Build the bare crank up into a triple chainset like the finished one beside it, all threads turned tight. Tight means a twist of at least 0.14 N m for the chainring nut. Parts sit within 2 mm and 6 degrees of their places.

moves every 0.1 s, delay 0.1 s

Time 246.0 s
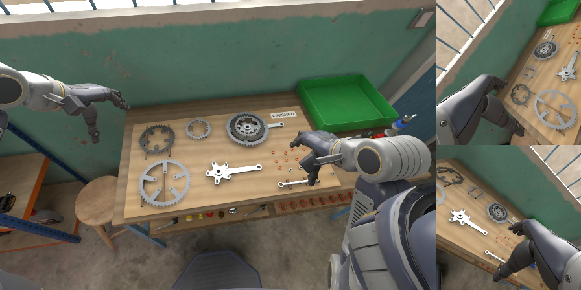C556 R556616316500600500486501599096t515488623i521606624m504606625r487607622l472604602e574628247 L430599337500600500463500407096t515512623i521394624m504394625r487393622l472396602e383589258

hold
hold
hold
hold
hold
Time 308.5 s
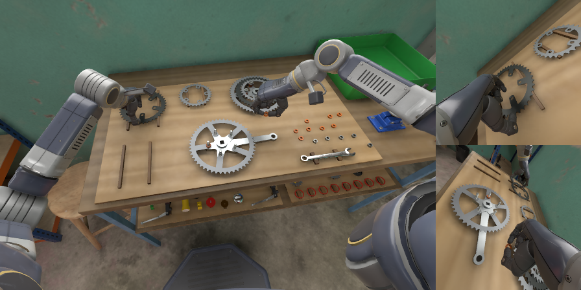C556 R534618358500600500402500521003t517533606i518559608m506545566r490541559l479540554e610566295 L433626369500600500513500401035t515488611i515418612m506456574r490459566l479461560e397599278

R450499488500484500500e473503530
R450499488500483500500e470502530
R450500488500483500500e466501530
R455500489500485500500e468502525
R465501491500488501500e472504519
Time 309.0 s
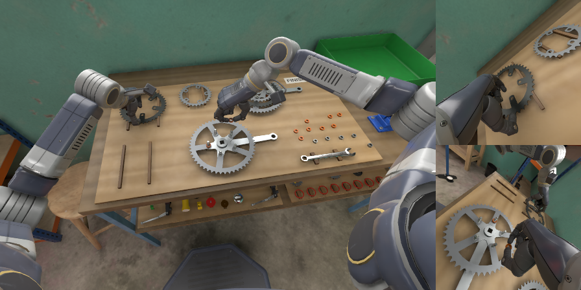C556 R507618352501600500401500489003t517533606i518559608m506545566r490541559l479540554e595566311 L433626369500600500513500401035t515488611i515418612m506456574r490459566l479461560e397599278

R476502494500492501500e479503513
R487503496501495500500
R494502497
R498501499500499500500
hold
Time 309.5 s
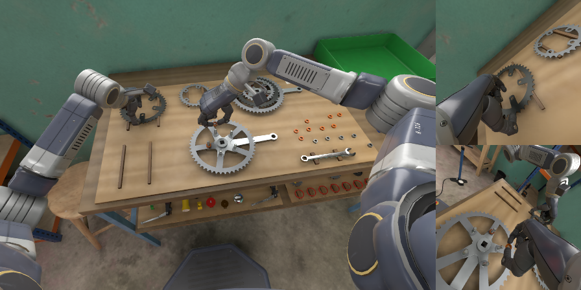C556 R497619350500600500402500478003t517533606i518559608m506545566r490541559l479540554e586567317 L433626369500600500513500401035t515488611i515418612m506456574r490459566l479461560e397599278

hold
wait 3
R502500499
hold
hold
hold
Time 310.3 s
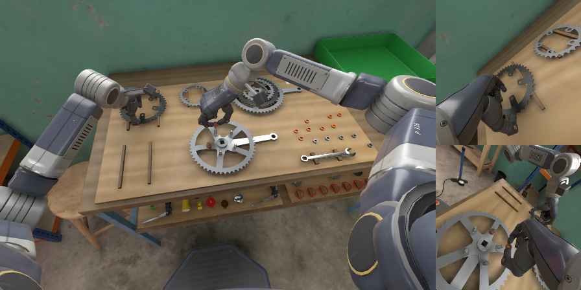C556 R497619351500600500403500478003t517533606i518559608m506545566r490541559l479540554e586567317 L433626369500600500513500401035t515488611i515418612m506456574r490459566l479461560e397599278

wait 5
R500502496497500499500
R500505494495500497500
R499505495495500497500
R500504497497500498500
R500503497
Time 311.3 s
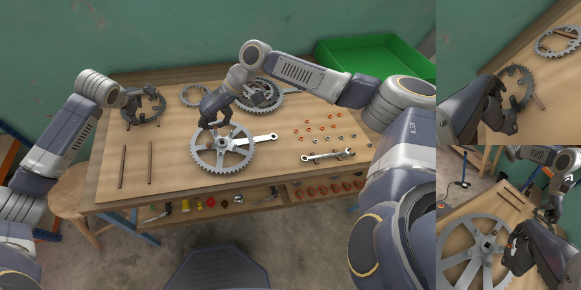C556 R497621349503600494403502478003t517533606i518559608m506545566r490541559l479540554e584567318 L433626369500600500513500401035t515488611i515418612m506456574r490459566l479461560e397599278

R500503498
R500503499
R500502499
R500502499
R500503499
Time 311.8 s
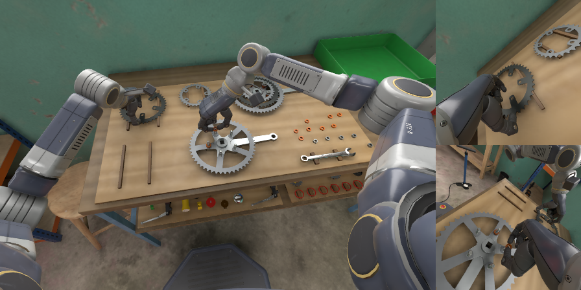C556 R497623348504600493403503477003t517533606i518559608m506545566r490541559l479540554e584568318 L433626369500600500513500401035t515488611i515418612m506456574r490459566l479461560e397599278

R501505499
R501506499
R501507499
R500507499
R500506499
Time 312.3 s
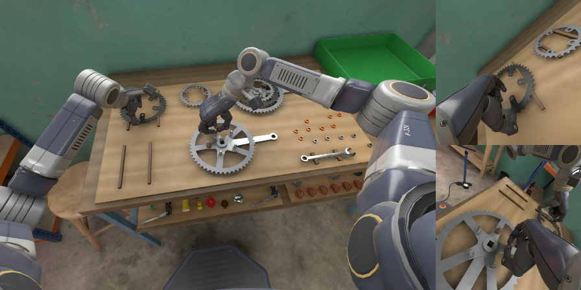C556 R497626348504600493403503477003t517533606i518559608m506545566r490541559l479540554e583570318 L433626369500600500513500401035t515488611i515418612m506456574r490459566l479461560e397599278

R500504499
R500503499e498500501
R500502499e499497501
Re499498501
hold
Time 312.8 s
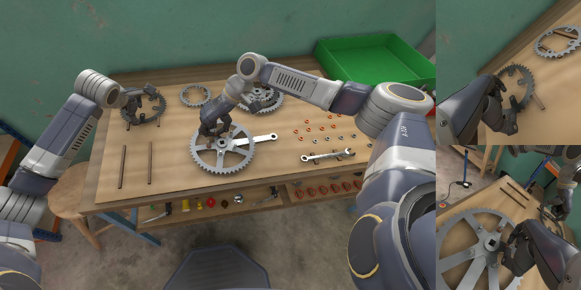C556 R497629348504600493403503477003t517533606i518559608m506545566r490541559l479540554e583571318 L433626369500600500513500401035t515488611i515418612m506456574r490459566l479461560e397599278

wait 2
Rt500501499i500498499
Rt501500500i500499500
Rt500498500i500502500
Rt500497500i500503500
Rt499495500i499506500
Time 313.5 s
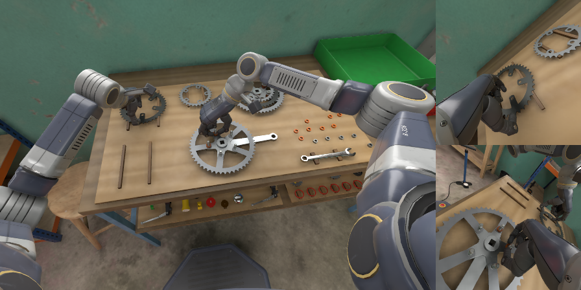C556 R497628348504600493403503477004t518533606i518559608m506545566r490541559l479540554e583570318 L433626369500600500513500401035t515488611i515418612m506456574r490459566l479461560e397599278

Rt499494500i499507500m500499504r500500502l500499502
Rm500499505l501498503
Rt500498500m500500506
Rm500500504r500500502l501499503
Rm500500503r500500502l500500502
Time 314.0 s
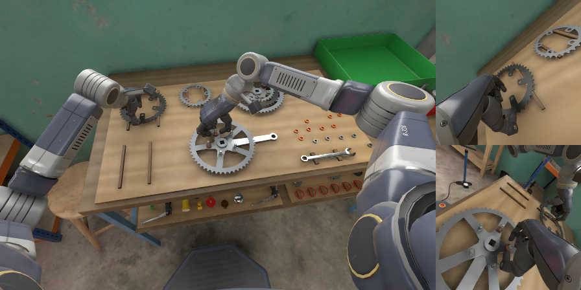C556 R497628348504600493403503477014t517526606i517567608m506544571r490541561l479539556e583571318 L433626369500600500513500401035t515488611i515418612m506456574r490459566l479461560e397599278

hold
R500498499r500500502l500500501
R500495499r500500502l500500501
R501492499l500500501
R501488499r500500502l500501501
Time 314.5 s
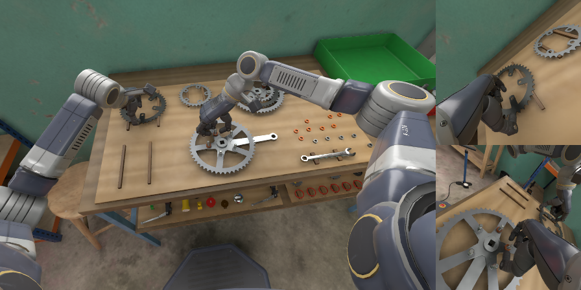C556 R497627348504600493403503477014t517526606i517567608m506543574r490541564l479538559e583570318 L433626369500600500513500401035t515488611i515418612m506456574r490459566l479461560e397599278

R501482500500501500500r500499501
R510480501500502500500
R525483501500504500500
R538488503501506501500e529493483
R548494505501507501500e532497478
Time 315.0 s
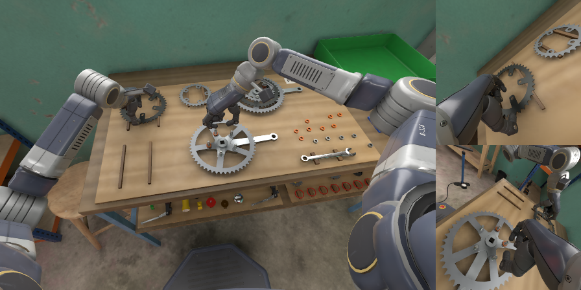C556 R505619349504600493402502482014t517526606i517567608m506543574r490540566l479539559e588567316 L433626369500600500513500401035t515488611i515418612m506456574r490459566l479461560e398599278

R554498506501507500500e532501474
R555500506501507500500e529502473
R554500506501508501500e526502473
R553500506501508500500e523502473
R554500506501507500500e519502475
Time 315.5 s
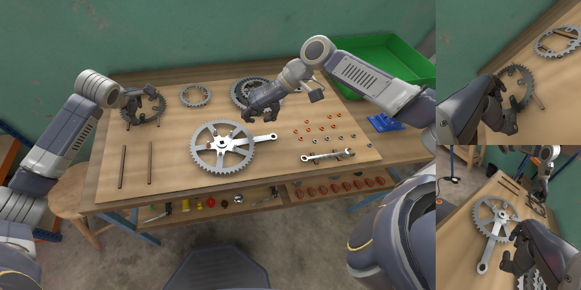C556 R534618353501600495400501497014t517526606i517567608m506543574r490540566l479539559e605567301 L433626369500600500513500401035t515488611i515418612m506456574r490459566l479461560e397599278

R554499506501507500500e516501477
R554499505501507500500e514500478
R553499505501507500500e511500481
R553499506501508500500e509500483
R553500506501508500500e507498487
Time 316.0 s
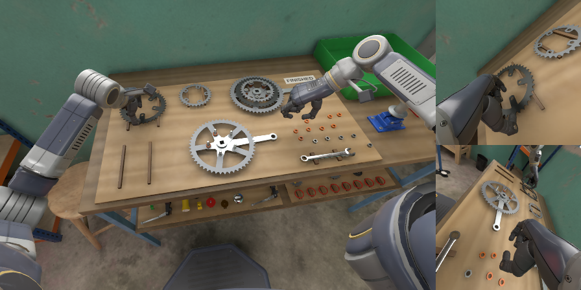C556 R564618356500600497401500510014t517526606i517567608m506543574r490540566l479539559e614567287 L433626369500600500513500401035t515488611i515418612m506456574r490459566l479461560e397599278

R553500506501507499500
R553501506501507499500
R548506505501507500500
R540513504501506500500e500503498
R527517502501505499500
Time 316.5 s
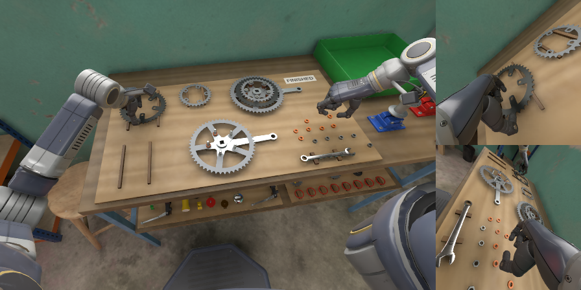C556 R592620360499600499403499524014t517526606i517567608m506543574r490540566l479539559e617568281 L433626369500600500513500401035t515488611i515418612m506456574r490459566l479461560e397599278

R514516501501504499500
R505514500
R501509499500501499500
R499504499
hold
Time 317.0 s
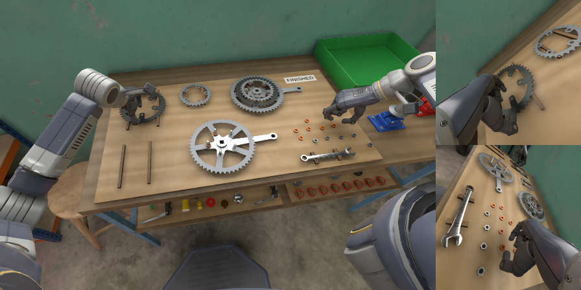C556 R598627360500600500404500529014t517526606i517567608m506543574r490540566l479539559e617571281 L433626369500600500513500401035t515488611i515418612m506456574r490459566l479461560e397599279

hold
R499499499
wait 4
R498499499
hold
hold
hold
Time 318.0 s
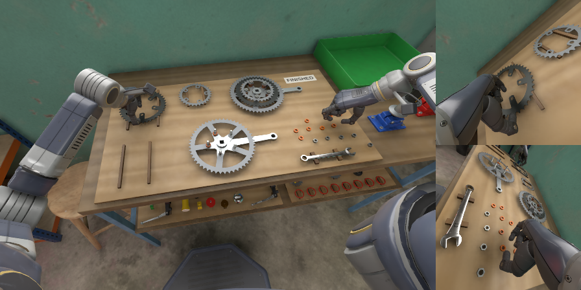C556 R598628360500600500404500529014t517526606i517567608m506543574r490540566l479539559e617571281 L433626369500600500513500401035t515488611i515418612m506456574r490459566l479461560e397599279

R499503497
R498508496501501500500
R499510497
R499508498
R499506499
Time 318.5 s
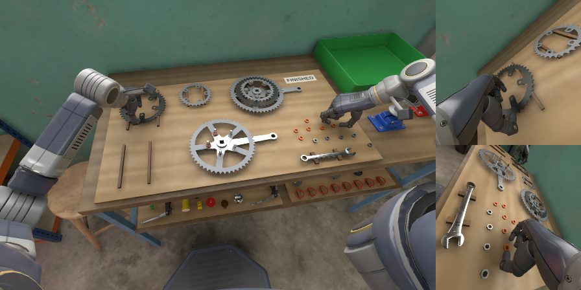C556 R598631360500600500405500530014t517526606i517567608m506543574r490540566l479539559e617573279 L433626369500600500513500401035t515488611i515418612m506456574r490459566l479461560e397599279

R499504499
hold
R500500499500500500500
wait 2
Rt500505500i500495500
hold
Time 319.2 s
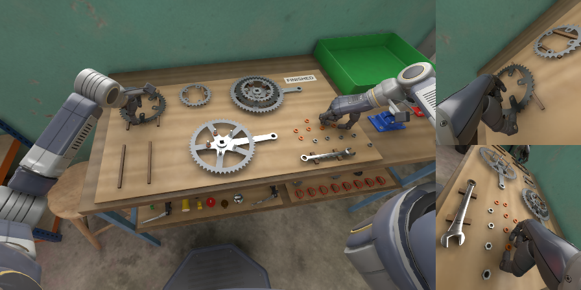C556 R597633360500600500405500530014t517526606i517567607m506544574r490540566l479539559e616574280 L433626369500600500513500401035t515488611i515418612m506456574r490459566l479461560e397599279

hold
Ri500495500
Rt500501500
Rt500501500i500495500
Rt500503500i500495500
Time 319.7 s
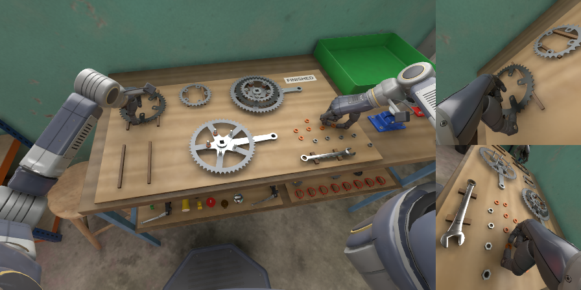C556 R597633360500600500405500530006t517532606i518561608m506543574r490540566l479539559e616574280 L433626369500600500513500401035t515488611i515418612m506456574r490459566l479461560e397599279

Rt500503500
Ri500495500
Rt500500499i500498499
Rt501501498i501497498m500500497r500500497l500500498
Rt501502498
R500499499t501504499i501497499m500500497l501500497
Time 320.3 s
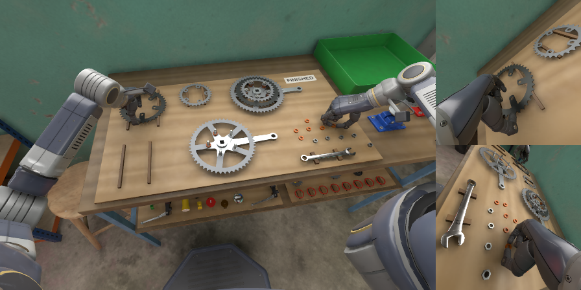C556 R598633360500600500405500530004t517533606i518558608m506543573r490540565l479539559e616574280 L433626369500600500513500401035t515488611i515418612m506456574r490459566l479461560e397599279

R499497499i500496499m500500497r500500497
R499494499m500500497l501501498
R499492499t500503499m500500497r500501497l500500498
R499489499e501492501
R498486498m500501498l500501498
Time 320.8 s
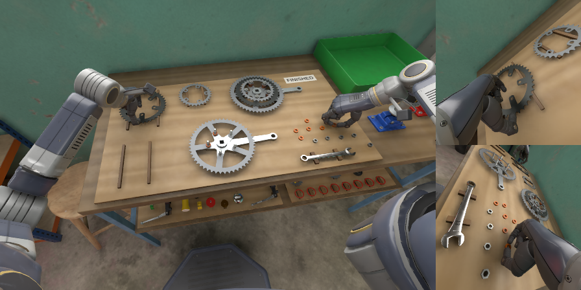C556 R598631360500600500405500530003t518533607i518558608m506544568r490540561l479540555e616574279 L433626369500600500513500401035t515488611i515418612m506456574r490459566l479461560e397599279

R495481497
R490475496
R479474492
R465479488e505490491
R456487485e504494492
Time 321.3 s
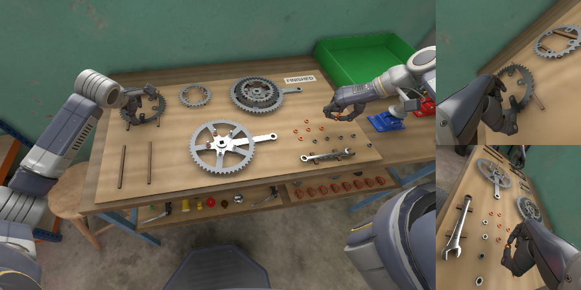C556 R593621358500600500405500530003t518533607i518558608m506545566r491541559l479541554e618569277 L433626369500600500513500401035t515488611i515418612m506456574r490459566l479461560e397599278

R452494484e502499494
R451498484e501501496
R451500484e500500500
R451500484e499500504
R452499484e498499507
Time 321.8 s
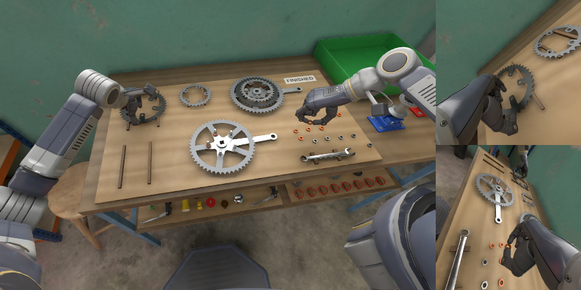C556 R567618350500600500405500530003t518533607i518558608m506545566r491541559l479541554e620567274 L433626369500600500513500401035t515488611i515418612m506456574r490459566l479461560e397599279

R452499484e497499510
R451499484e496496514
R451499484e494496518
R452499484e492493522
R452500483e489492526
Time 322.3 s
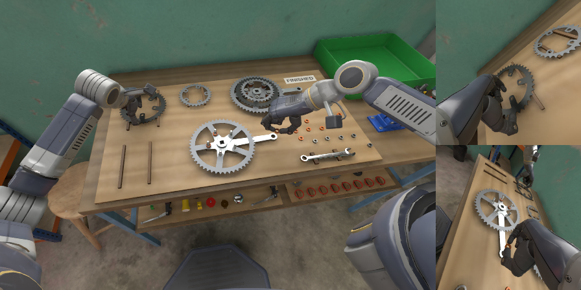C556 R540618342500600500405500530003t518533607i518558608m506545566r491541559l479541554e618566280 L433626369500600500513500401035t515488611i515418612m506456574r490459566l479461560e397599279

R452499483e485494529
R452499484e483493531
R452500484e478493534
R457500485e477493532
R466501488e478497526
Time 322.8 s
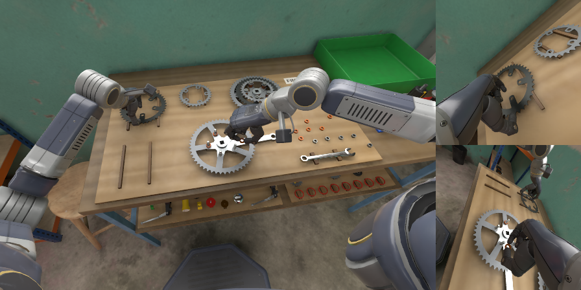C556 R514618334500600500405500530003t518533607i518558608m506545566r491541559l479541554e609561297 L433627369500600500513500401035t515488611i515418612m506456574r490459566l479461560e397599278

R476502491e484499518
R487502495500500501500
R495502497
R498501499
hold
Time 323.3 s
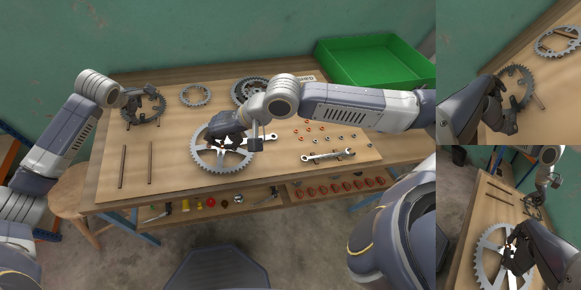C556 R502619330500600500405500530003t518533607i518558608m506545566r491541559l479541554e603560305 L433626369500600500513500401035t515488611i515418612m506456574r490459566l479461560e397599278

hold
hold
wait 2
R501500499t499503499i501496498r499501499
hold
R501500499
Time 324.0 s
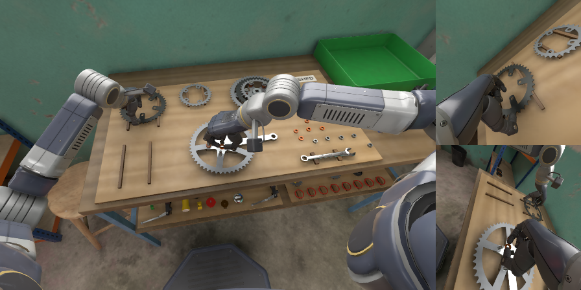C556 R502619330500600500405500530003t517533607i518558608m506545566r490542559l479541553e602560305 L433626369500600500513500401035t515488611i515418612m506456574r490459566l479461560e397599278

hold
hold
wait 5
R499502498495500500500
R498504498489500499500
R497504498487500499500
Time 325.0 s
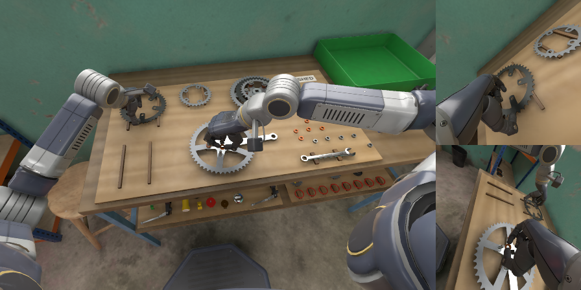C556 R502620330500600497405501530003t517533607i519558608m506545566r490542559l479541553e602561305 L433626369500600500513500401035t515488611i515418612m506456574r490459566l479461560e397599279

R497504497488500500500
R498504498493500500500
R499504499
R500503498
R500502499500500500500
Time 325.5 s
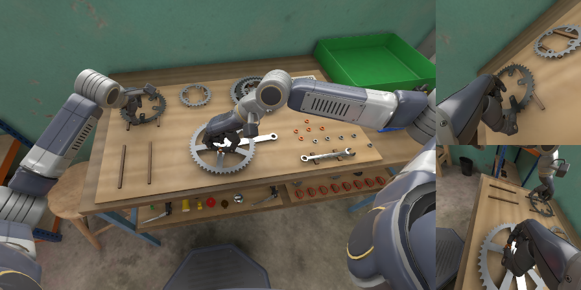C556 R501622329501598481405506529003t517533607i519558608m506545566r490542559l479541553e599564308 L433626369500600500513500401035t515488611i515418612m506456574r490459566l479461560e397599278

R500502499
R500503499
R500505499e499500501
R501506499
R500506499
